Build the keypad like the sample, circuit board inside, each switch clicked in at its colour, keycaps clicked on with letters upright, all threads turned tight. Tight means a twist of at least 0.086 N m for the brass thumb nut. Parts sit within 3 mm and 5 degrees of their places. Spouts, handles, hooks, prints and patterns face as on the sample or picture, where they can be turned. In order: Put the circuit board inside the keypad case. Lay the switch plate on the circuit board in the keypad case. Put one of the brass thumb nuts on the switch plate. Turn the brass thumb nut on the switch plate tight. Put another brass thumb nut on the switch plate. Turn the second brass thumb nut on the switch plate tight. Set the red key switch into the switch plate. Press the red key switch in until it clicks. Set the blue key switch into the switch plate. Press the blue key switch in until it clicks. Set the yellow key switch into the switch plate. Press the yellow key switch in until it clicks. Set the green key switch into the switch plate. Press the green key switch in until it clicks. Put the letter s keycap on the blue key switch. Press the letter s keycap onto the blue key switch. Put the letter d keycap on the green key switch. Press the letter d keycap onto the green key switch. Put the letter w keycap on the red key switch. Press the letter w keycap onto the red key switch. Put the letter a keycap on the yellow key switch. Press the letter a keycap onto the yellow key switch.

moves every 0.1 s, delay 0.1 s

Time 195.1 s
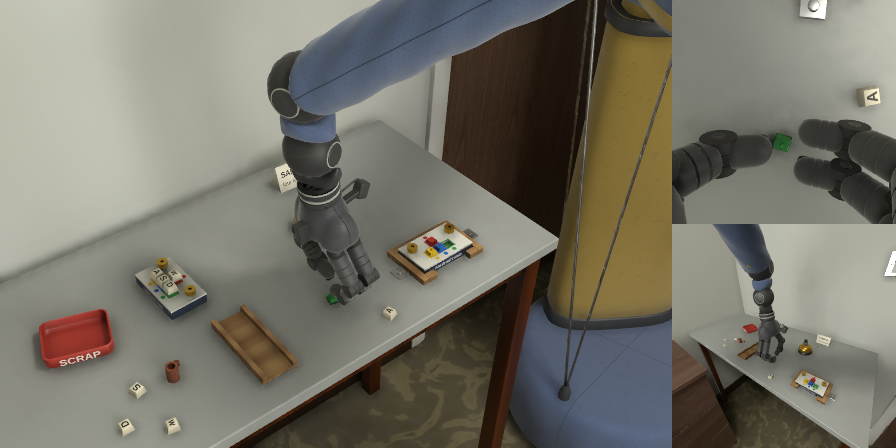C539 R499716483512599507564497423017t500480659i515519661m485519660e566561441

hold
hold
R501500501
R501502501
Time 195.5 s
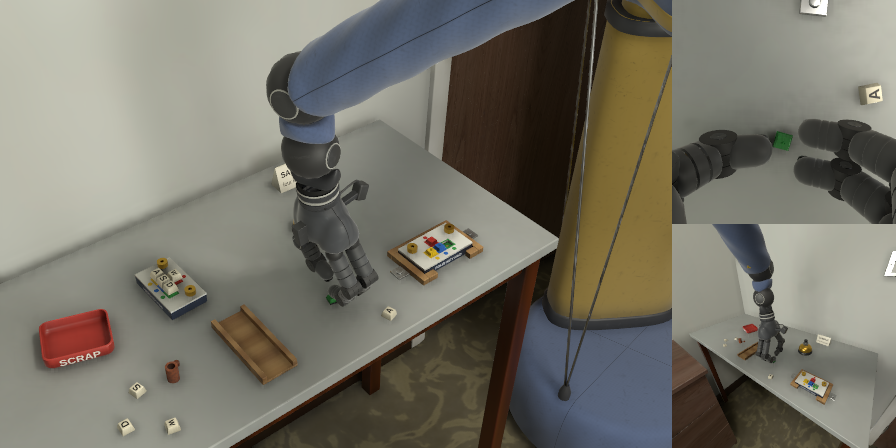C539 R499716483512599506564497423017t500480659i515519661m485519660e566561442

R501506501
R501509501
R501510501
R501509501
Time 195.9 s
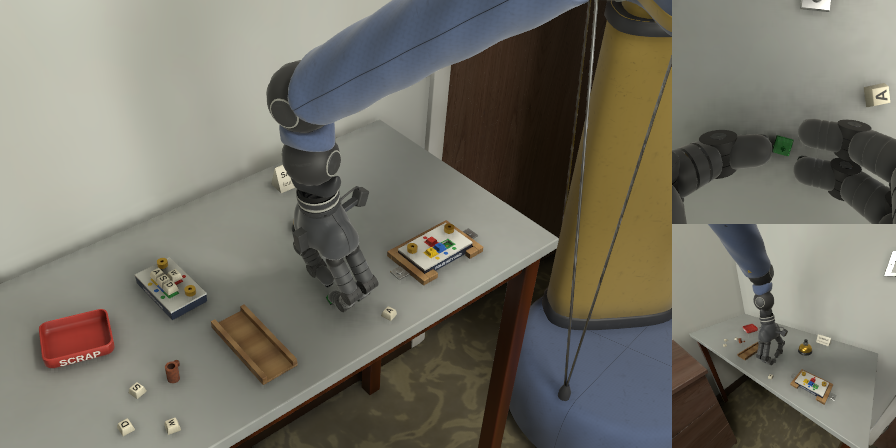C539 R499720483512599506564497423017t500480659i515519661m485519660e565563442

R501506501
R501503501
R501501501
hold
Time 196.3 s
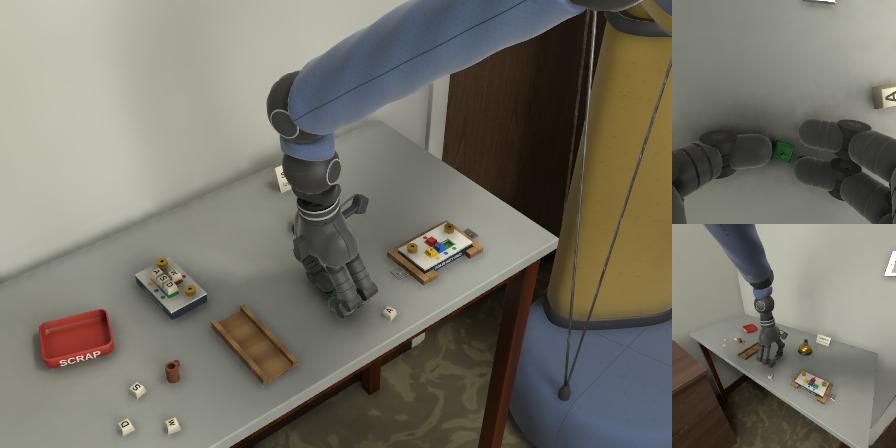C539 R499722483512599506564497423017t500480659i515519661m485519660e564566442

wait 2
Rt500505500i500494500m500495501
hold
Rm500495500
Rt500504500i500494500m500494500
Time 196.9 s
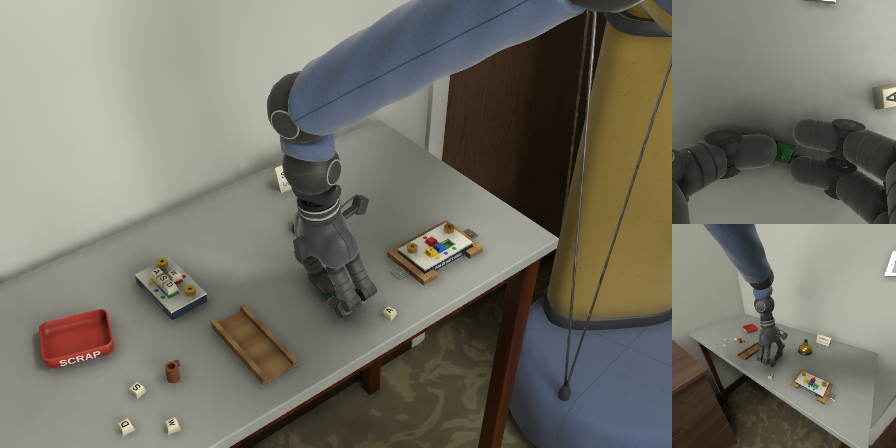C539 R499723483512599506564497423009t500484659i515515661m485515661e564566442

Rt500499500i500494500m500499500
hold
Rt500501499i500499499m500497498
Rt500504498i500499498m500496498
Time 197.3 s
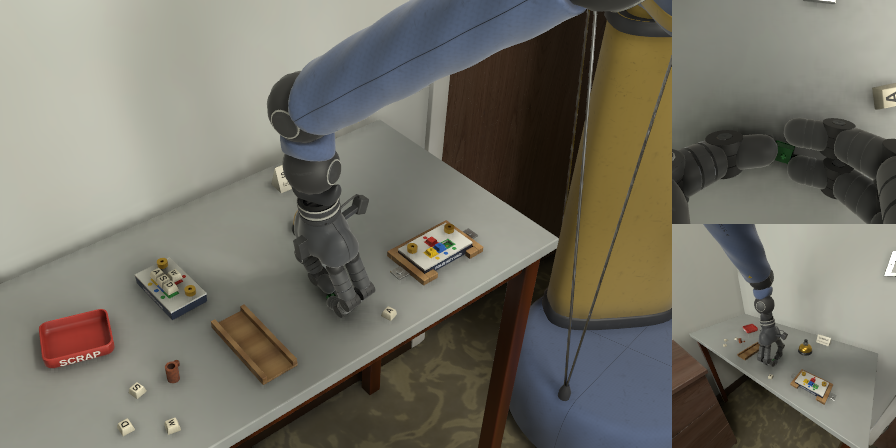C539 R499723483512599506564497423005t500483659i515509661m485514661e564566442

Rt500506497i500498498m500495498
Rm500494497
Ri500498499
Rt500505497
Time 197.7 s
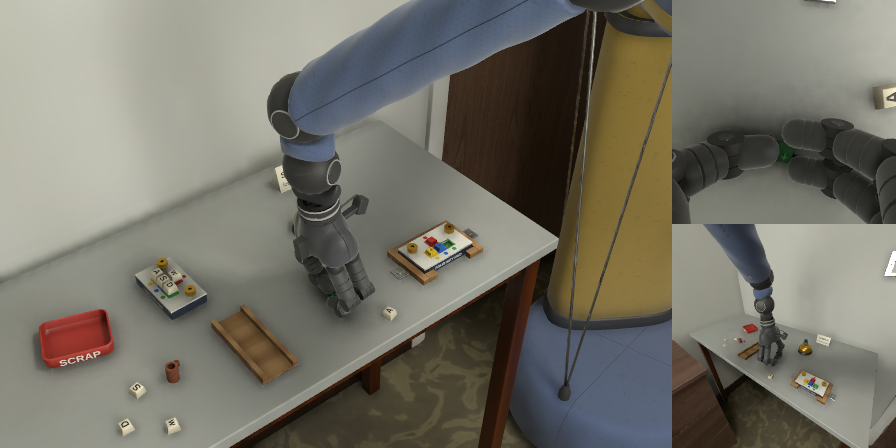C539 R499723483512599506564497423003t500485659i515508659m485514661e564566442

hold
Rm500493497
hold
R501495501
R501488501
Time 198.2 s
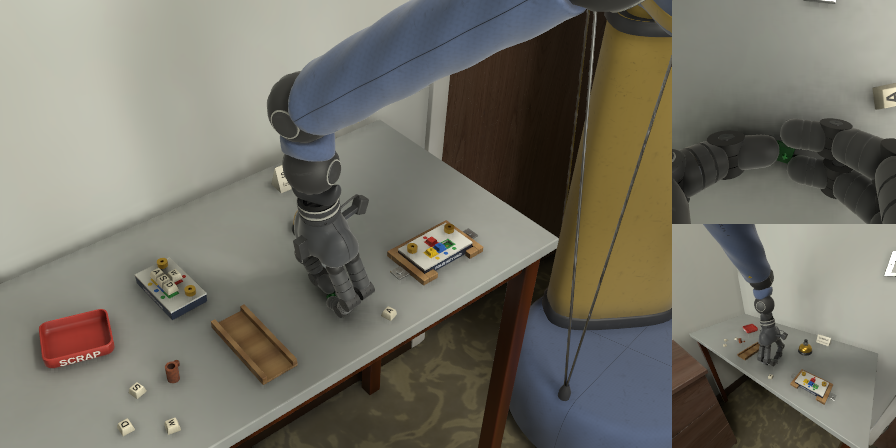C539 R499723483512599506564497423003t500485659i515507658m485514661e564566442

R504480503500499500500
R509472505
R517473510500498500500
R526482517500497500500
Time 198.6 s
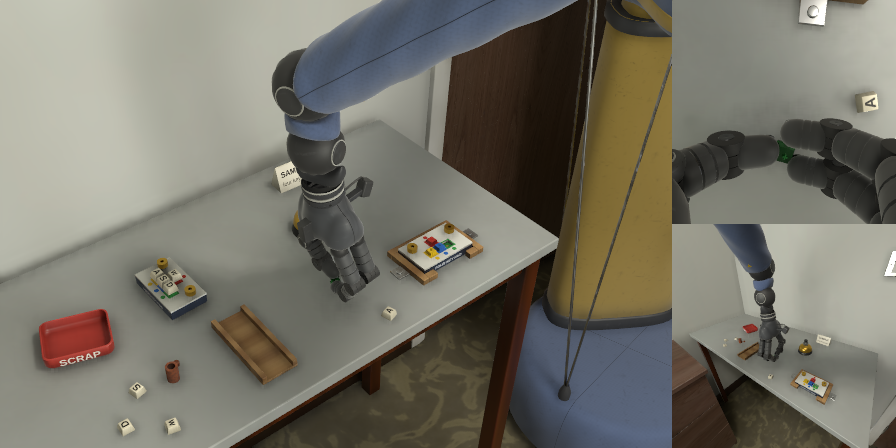C539 R501714484512599506565497424003t500485659i515507658m485514661e567560441

R535491522500496500500
R542497527500495499500
R546499529501494499500
R547499530501494500500
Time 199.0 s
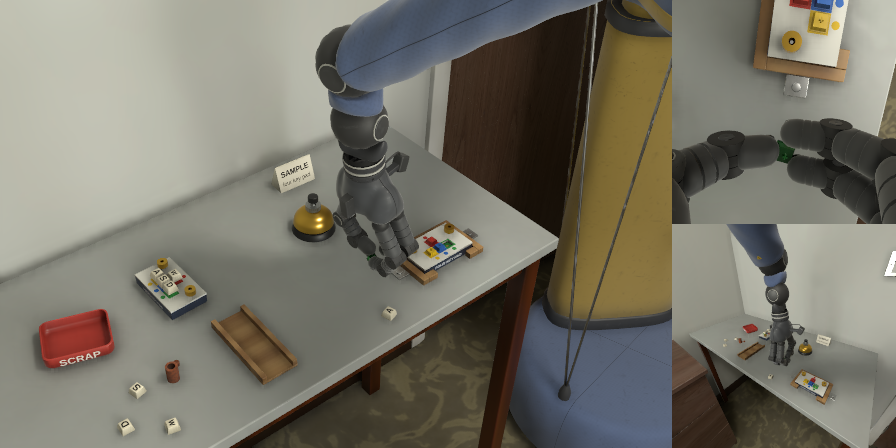C539 R517711494512599506570496428003t500485659i515507658m485514661e576558438

R548498529500494500500
R547498529500494499500
R541499526500495499500
R533499522500496499500
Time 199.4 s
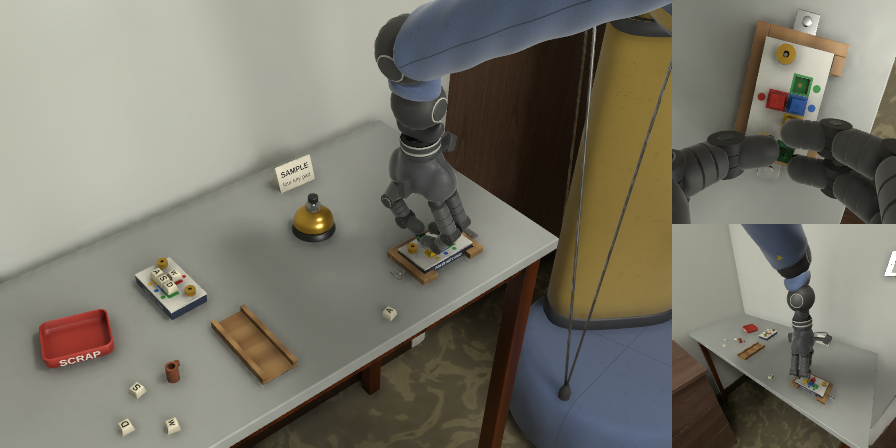C539 R537711506511599508576497435003t500485659i515507658m485514661e586561435

R525502516501497499500
R515506510
R508509505500499500500
R504509502
